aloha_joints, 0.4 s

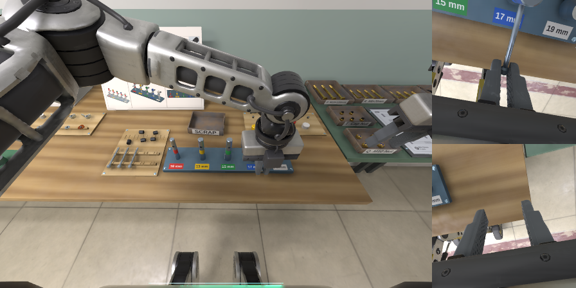R joints 137 93 -124 126 -91 92 -146, 347 -378 165, 21 0 -98, -1 -100 0, 44. L joints 100 -5 -103 95 -81 71 -83, 324 -117 84, 0 -7 -100, -1 -100 7, 9. Torso joints 361. Base. Head 0 50. Camera 117 0 429, 64 0 -77, 0 -100 0
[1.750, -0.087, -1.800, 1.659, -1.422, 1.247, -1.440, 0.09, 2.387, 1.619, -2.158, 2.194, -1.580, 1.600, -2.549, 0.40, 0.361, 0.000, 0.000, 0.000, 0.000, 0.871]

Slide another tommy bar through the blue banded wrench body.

[1.743, -0.085, -1.801, 1.623, -1.418, 1.254, -1.478, 0.00, 2.388, 1.619, -2.158, 2.194, -1.580, 1.600, -2.549, 0.40, 0.361, 0.000, 0.000, 0.000, 0.001, 0.871]
